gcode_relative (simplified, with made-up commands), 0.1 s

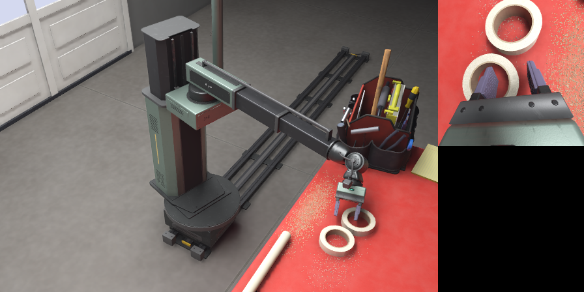R 954 -109 36, 37 -65 -66, -87 -50 0, 56. Base. Camera 1522 -1159 1233, -60 51 -62, 65 76 -1

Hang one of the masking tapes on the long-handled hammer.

G91 G1 X0.0 Y0.1 Z-2.2 A0.7 B0.6 C0.0 S56.3
